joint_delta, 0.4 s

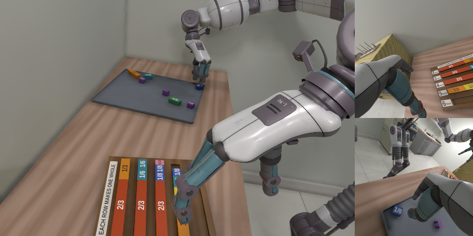R joints 85 87 -82 87 126 -83 -116, 478 -622 71, 1 1 -100, -27 96 1, 17, tips 21 32 153, 23 84 155, 8 54 93. L joints 83 57 -51 128 48 -96 66, 650 233 262, 0 0 -100, -98 -18 0, 119, tips 22 14 152, 30 -130 154, 6 -130 154. Torso joints 469. Base. Camera 799 489 543, -19 -84 -51, -98 15 13

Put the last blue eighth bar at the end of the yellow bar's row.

R487491499464474459427499t500500500i500500500m500500500 B500500500
